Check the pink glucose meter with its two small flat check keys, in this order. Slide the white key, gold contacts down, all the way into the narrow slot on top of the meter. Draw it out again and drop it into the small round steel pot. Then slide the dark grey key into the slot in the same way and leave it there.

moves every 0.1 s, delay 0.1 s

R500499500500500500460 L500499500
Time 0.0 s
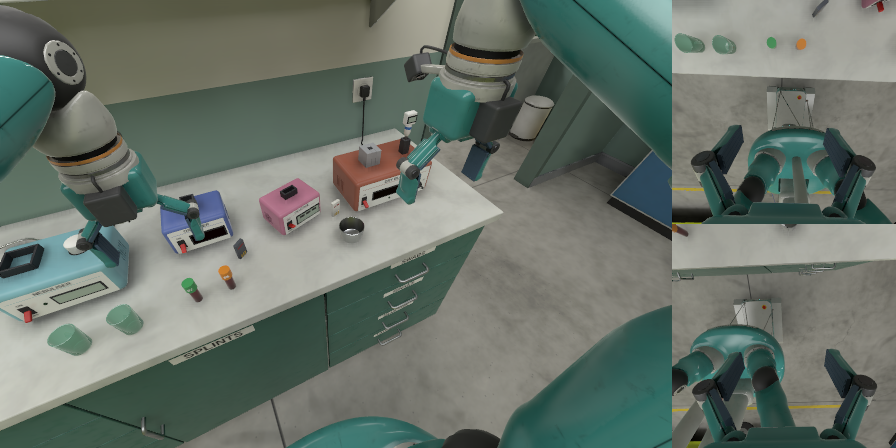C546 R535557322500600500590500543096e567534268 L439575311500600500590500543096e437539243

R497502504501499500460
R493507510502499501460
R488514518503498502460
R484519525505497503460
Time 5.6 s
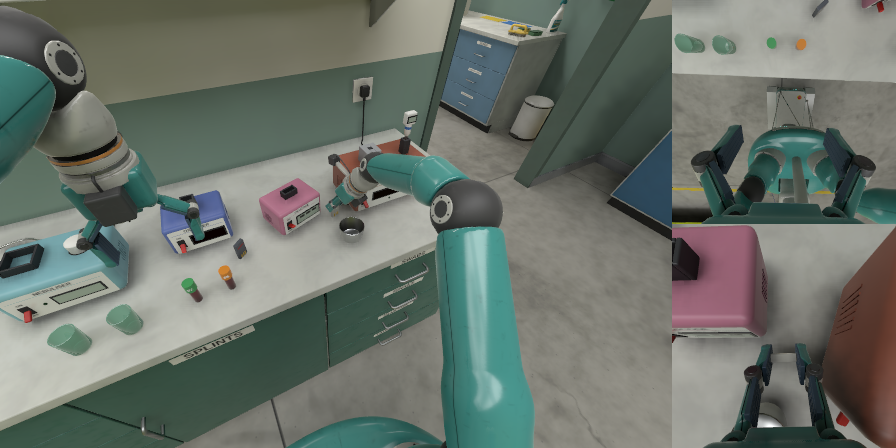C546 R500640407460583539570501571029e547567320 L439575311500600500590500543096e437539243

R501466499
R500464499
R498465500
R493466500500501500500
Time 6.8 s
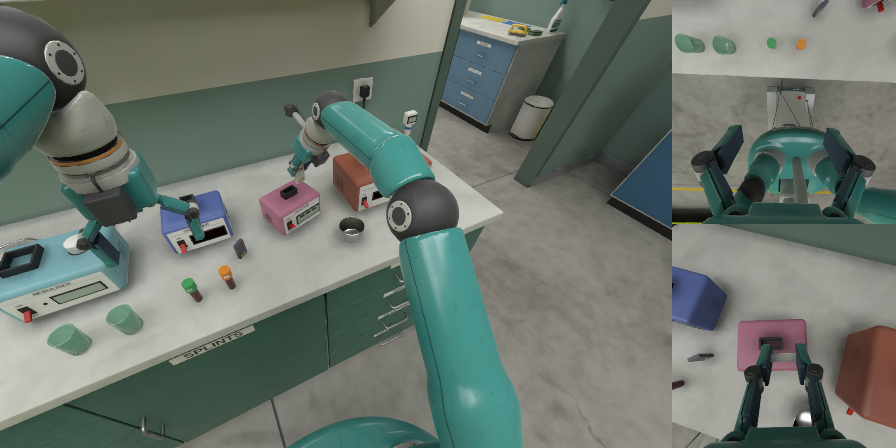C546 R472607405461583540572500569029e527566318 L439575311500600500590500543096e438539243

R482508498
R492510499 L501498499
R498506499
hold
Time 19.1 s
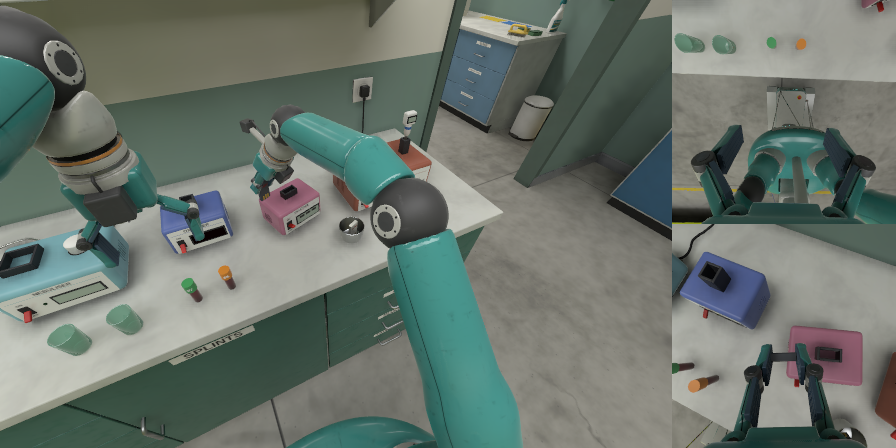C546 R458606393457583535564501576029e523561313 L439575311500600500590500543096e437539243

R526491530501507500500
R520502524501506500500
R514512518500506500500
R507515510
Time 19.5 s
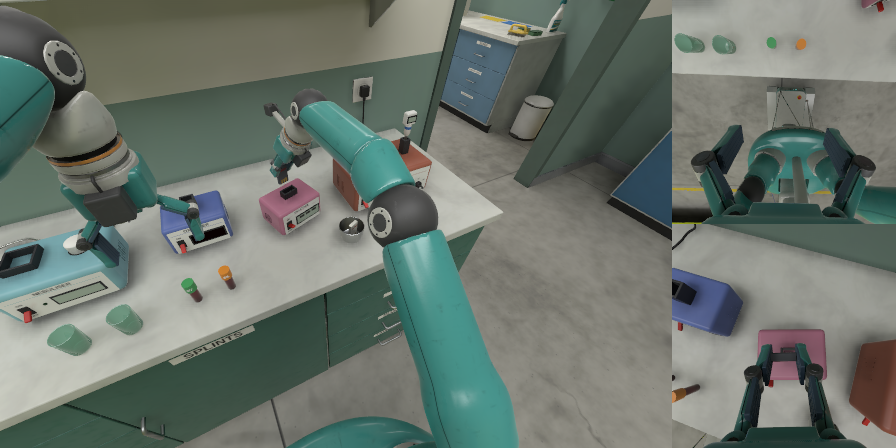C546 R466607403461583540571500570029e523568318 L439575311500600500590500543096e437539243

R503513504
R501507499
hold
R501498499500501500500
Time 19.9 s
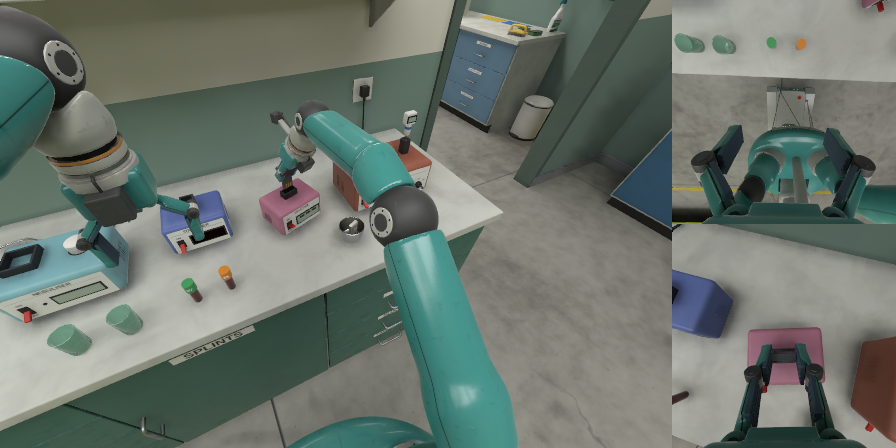C546 R467611404461583540572500569029e525568318 L439575311500600500590500543096e437539243

hold
hold
hold
R500500499
R499502500501500500500
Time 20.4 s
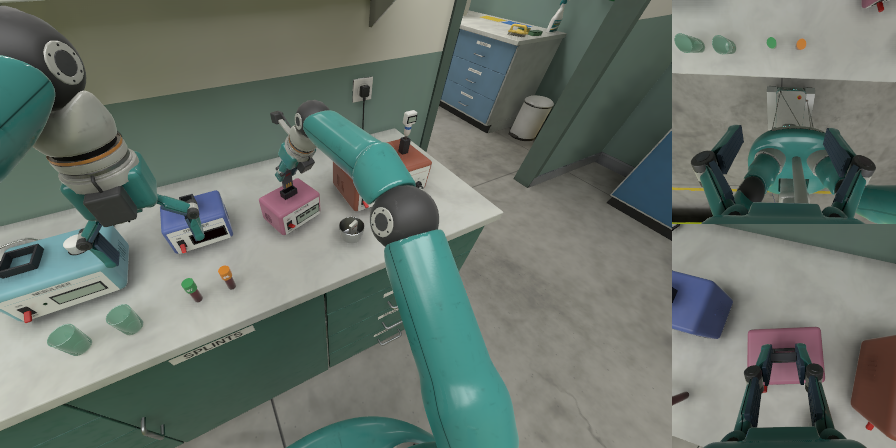C546 R467611404461583540573500569029e525568318 L439575311500600500590500543096e437539243

R499504500
R500504500
R501503500
R501503499
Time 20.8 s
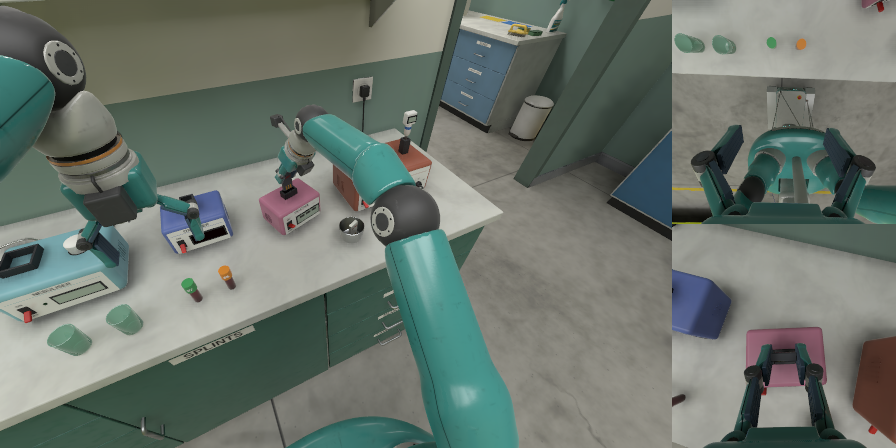C546 R467613405461583541573500569029e525568318 L439575311500600500590500543096e437539243

R500504499
R500504499
R500504499
R501503500
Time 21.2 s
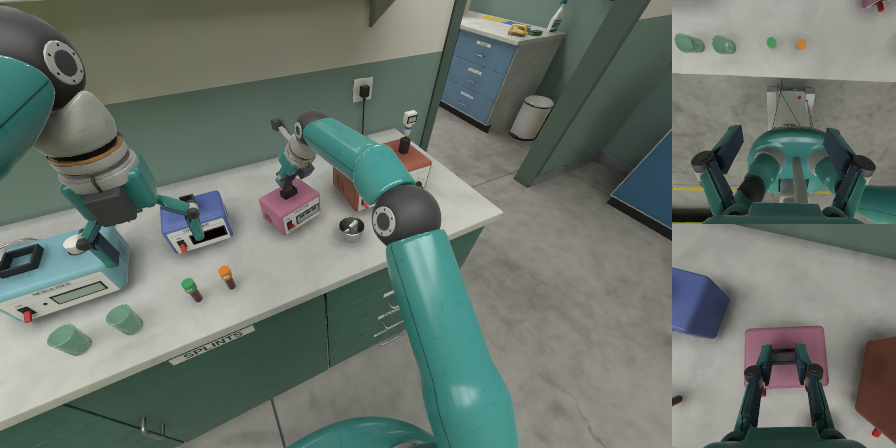C546 R467616405461583541573500569029e525568318 L439575311500600500590500543096e437539243

R501503500
R500504499
R500504499
R500504499
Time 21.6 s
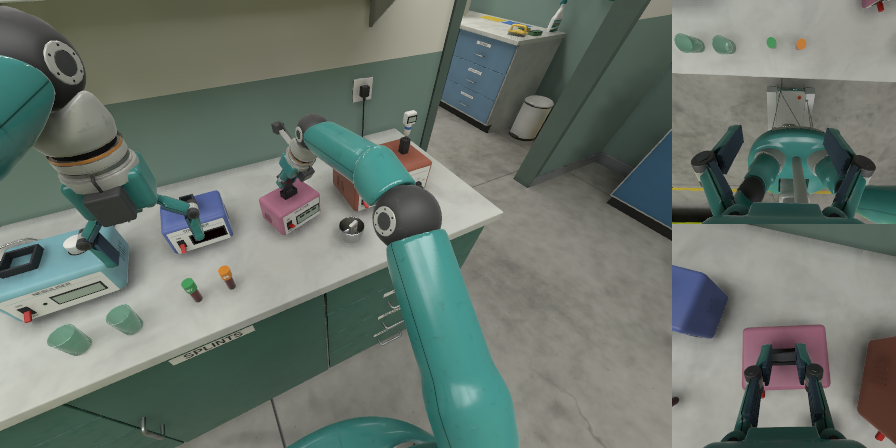C546 R467618405461583541573500569029e526568318 L439575311500600500590500543096e438539243

R501503500
R501503500
hold
R500502499
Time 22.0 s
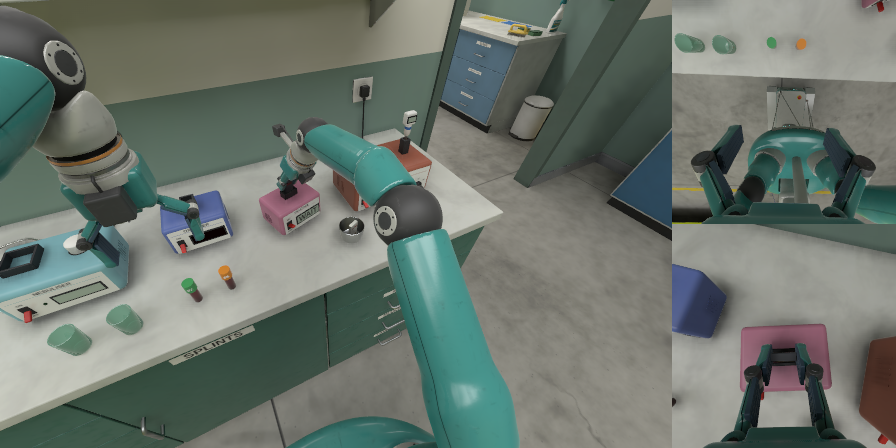C546 R467619405461582541573500569029e526568319 L439575311500600500590500543096e437539243

hold
hold
R500499500500500500500
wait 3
R500499499500500500521
hold
hold
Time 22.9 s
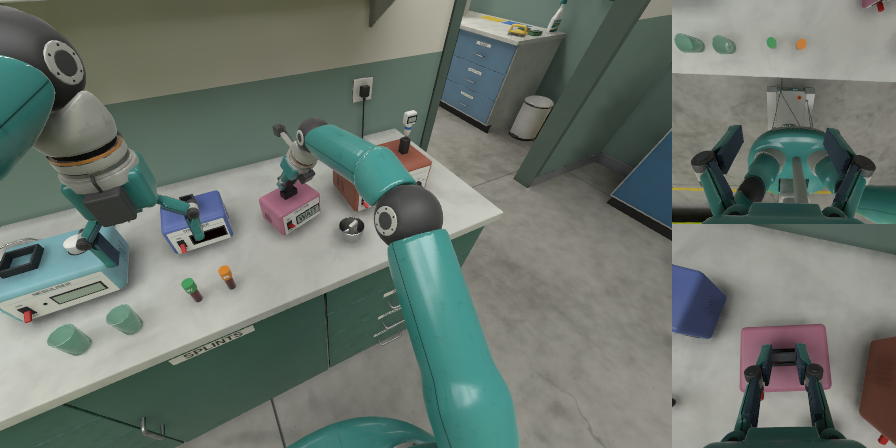C546 R467619405461582541573500569029e526568318 L439575311500600500590500543096e437539243

hold
hold
hold
hold
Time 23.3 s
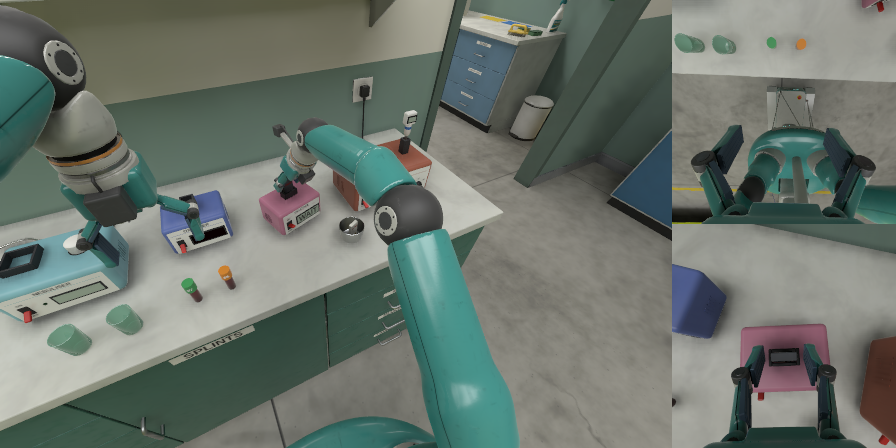C546 R467619405461582541573500569050e526568318 L439575311500600500590500543096e437539243

hold
R500491499
R500484499
R501474497
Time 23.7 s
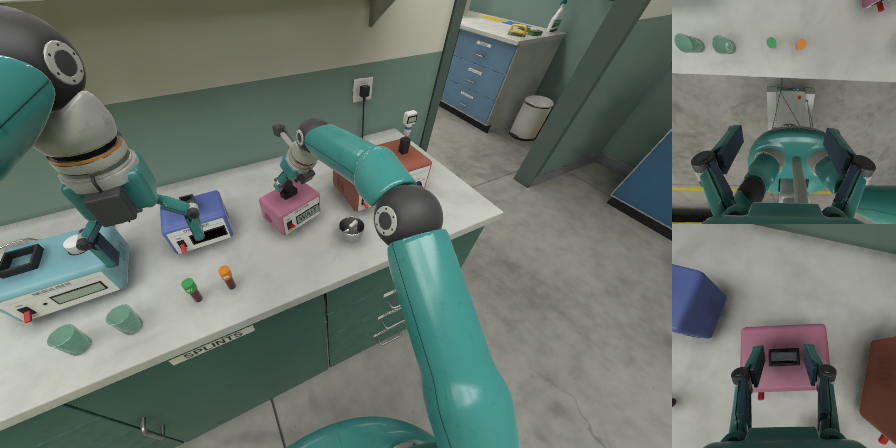C546 R467617405461582541573500569050e526567318 L439575311500600500590500543096e437539243

R503468495
R507464487
R510466479
R513472473
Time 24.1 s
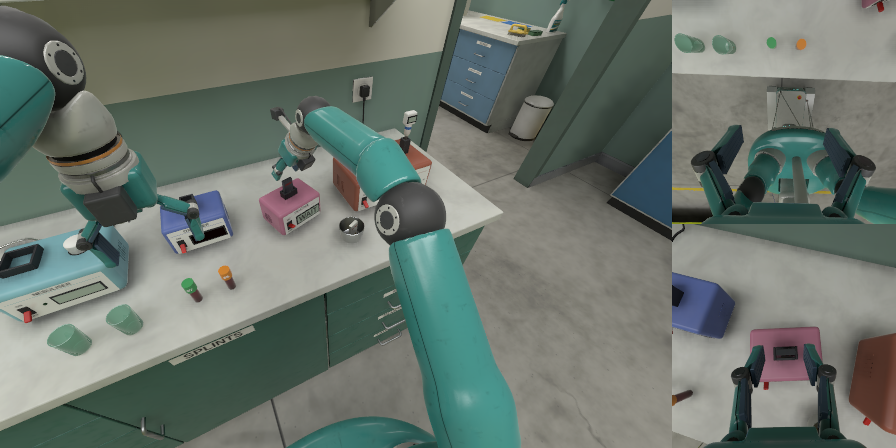C546 R469604401461582541573500569050e528560313 L439575311500600500590500543096e438539243

R515480470
R514487472
R512491476
R510494481
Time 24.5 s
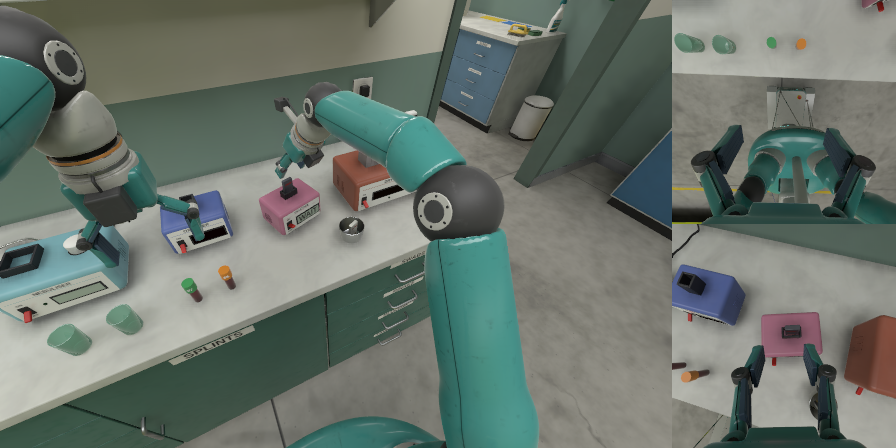C546 R475597390461582542573500568050e537549304 L439575311500600500590500543096e437539243

R508496485
R504498491
hold
hold
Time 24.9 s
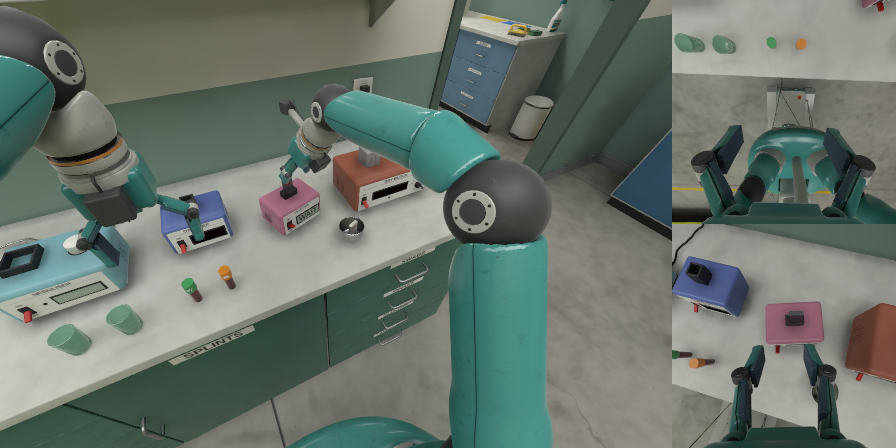C546 R477596384461582542573500569050e540546301 L439575311500600500590500543096e437539243

hold
R501498500
hold
hold
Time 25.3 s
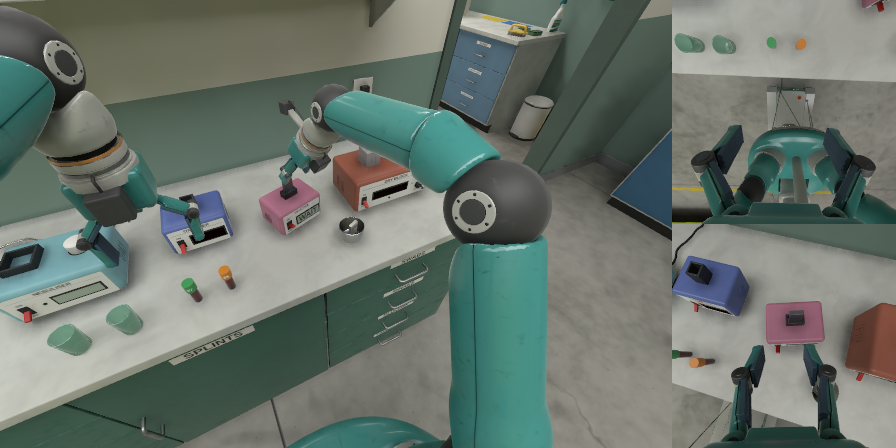C546 R477596385461582541573500569050e540546301 L439575311500600500590500543096e437539243

hold
hold
hold
hold
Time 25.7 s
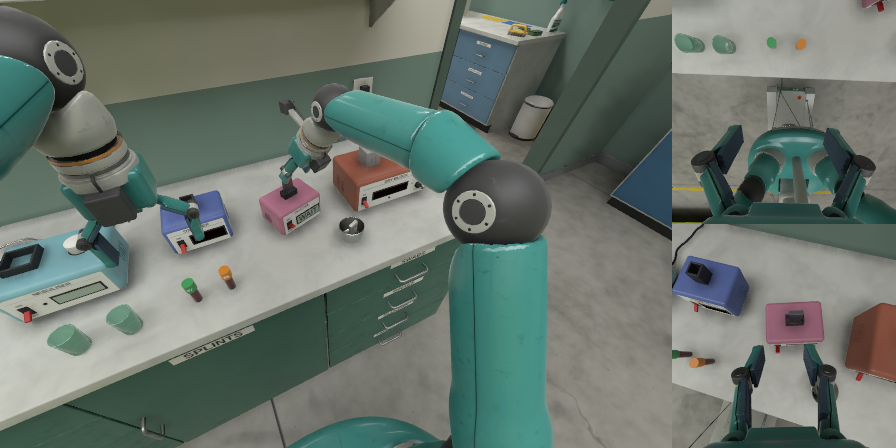C546 R477596385461582541573500569050e540546301 L439575311500600500590500543096e437539243

hold
hold
hold
hold
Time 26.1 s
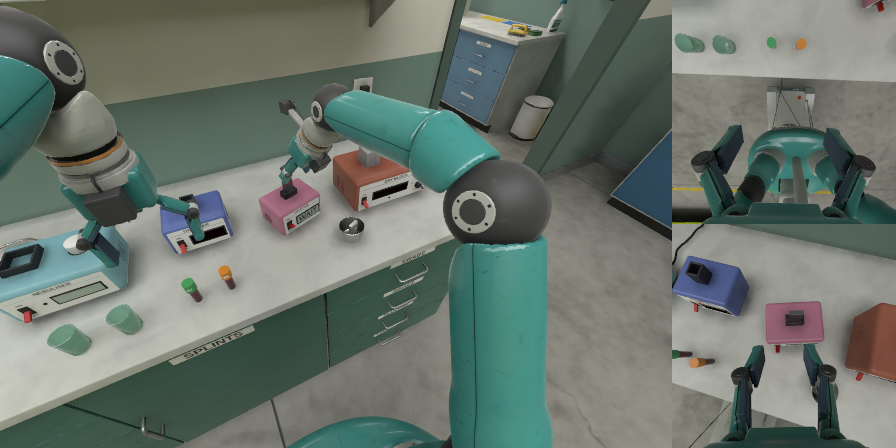C546 R477596385461582541573500569050e540546301 L439575311500600500590500543096e437539243

done
